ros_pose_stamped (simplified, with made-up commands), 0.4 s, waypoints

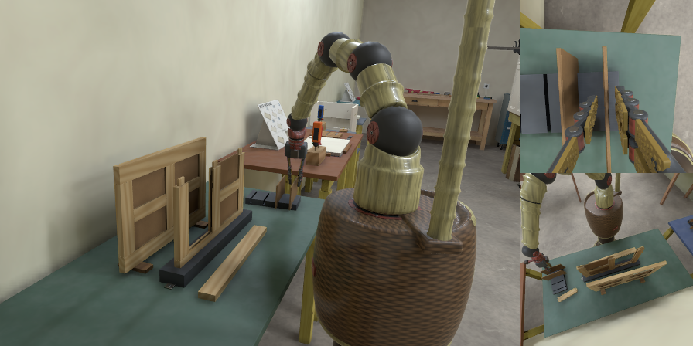R 204 -728 116, -5 -20 -98, -97 23 0, 25. Base. Camera 349 959 627, 1 -96 -28, -100 -2 4
pose: {position: {x: 0.2042, y: -0.7279, z: 0.1161}, orientation: {x: 0.619, y: -0.779, z: 0.064, w: 0.083}}
gripper: {position: 0.0250}
base: {forward: 0.0000, left: 0.0000, turn_left: 0.000}

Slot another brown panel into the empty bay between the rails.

pose: {position: {x: 0.2037, y: -0.7286, z: 0.1080}, orientation: {x: 0.618, y: -0.779, z: 0.065, w: 0.083}}
base: {forward: -0.0001, left: -0.0001, turn_left: 0.000}
